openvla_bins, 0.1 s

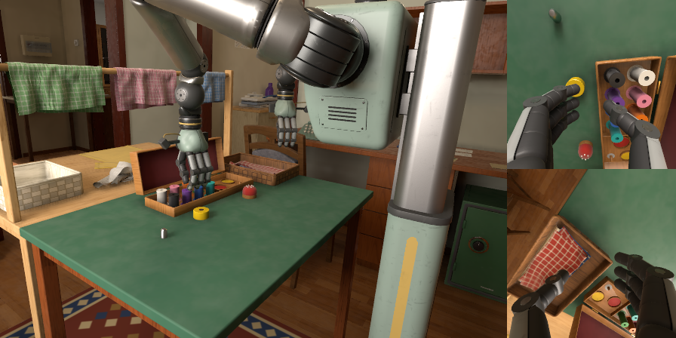R 108 -107 1239, -3 96 26, 19 26 -95, 69, tips 0 -44 145, 23 43 146, 0 43 147, -23 43 146. L -172 32 935, -3 96 27, -69 -21 69, 36, tips 0 27 145, 23 -26 147, 0 -26 147, -23 -26 146. Base. Camera 389, 4 -96 -27

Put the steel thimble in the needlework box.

129 128 129 128 124 127 141 128 128 128 128 128 128 128 128 128 128 128 128 127 130 123 128 141 132 72 128 128 128 128 128 128 128 128 128 128 128 128 128 128 128
